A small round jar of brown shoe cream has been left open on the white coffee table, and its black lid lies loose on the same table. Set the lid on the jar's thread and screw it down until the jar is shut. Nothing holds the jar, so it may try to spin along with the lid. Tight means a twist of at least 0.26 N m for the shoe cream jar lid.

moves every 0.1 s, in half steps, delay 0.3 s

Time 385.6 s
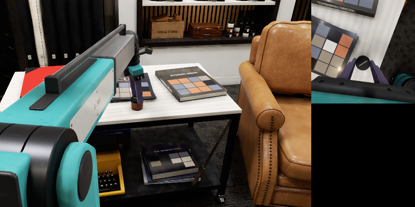C529 R490660540514599504530500405054e480588512

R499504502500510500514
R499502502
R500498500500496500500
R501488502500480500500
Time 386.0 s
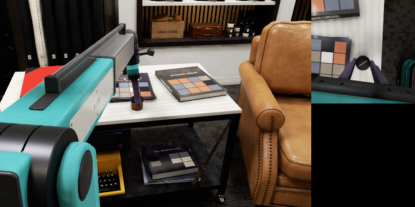C529 R490660540514599501510500401054e479587514

R503478505500460500490
R505480505500440500464
R502486507499424502500
R502492509499416502500
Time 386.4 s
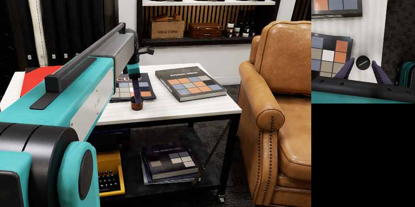C529 R491657540514599503525500403068e480585513

R502498507500414500500
R500500506502416501500
R495500505500416500500
R493500504500414500500
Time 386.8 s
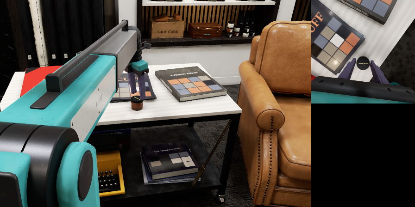C529 R491655542509599510575500434034e483583510

R491502502500414500500
R492502500500416500500
R492500498500418500500
R494504498500430500500
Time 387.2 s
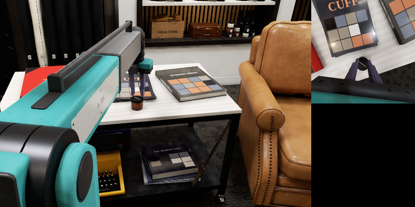C529 R490655543501599514600500492032e487583508

R496506499500448500500
R496506499500472500500
R498502499500490500500
hold
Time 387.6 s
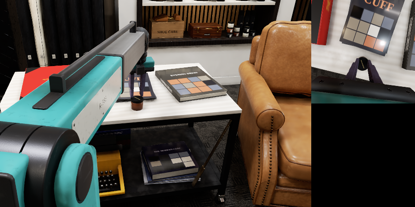C529 R488656542494599512591500541032e490584509

hold
R500506500
R500514500
R500516500
R502520501500504500500
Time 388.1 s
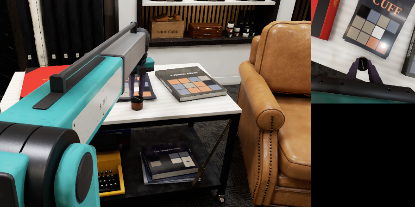C529 R488656542494599512589500545032e490585509

R502522501500518500500
R504522501500536500500
R506524502498556499500
R508526502498568499500
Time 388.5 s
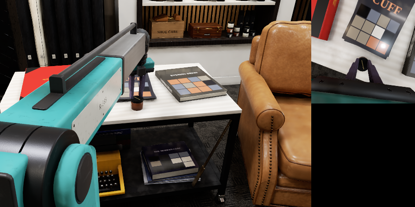C529 R488657542494599513590500543032e490585509

R508526500500574500500
R508528500499574502500
R509530498499574502500
R509532498500576500500
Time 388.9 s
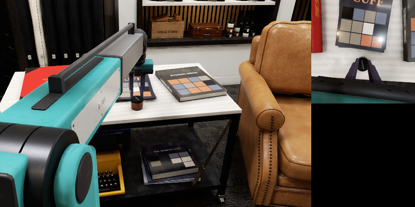C529 R489657542500599514600500503032e487586508

R509534496498576499500
R507536496498574501500
R508538494500574500500
R506540493500576500500
